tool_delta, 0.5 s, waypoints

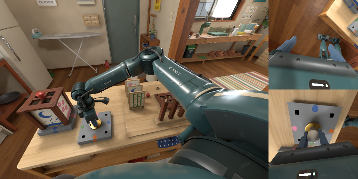R -210 466 296, 0 100 0, 49 0 -87, 34. L -500 186 -41, 0 100 0, 82 0 57, 110. Base. Head -35 40. Camera 528, 0 64 77, 100 0 0

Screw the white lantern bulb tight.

R500500500500500496515 L500500500 B500500500 E502500
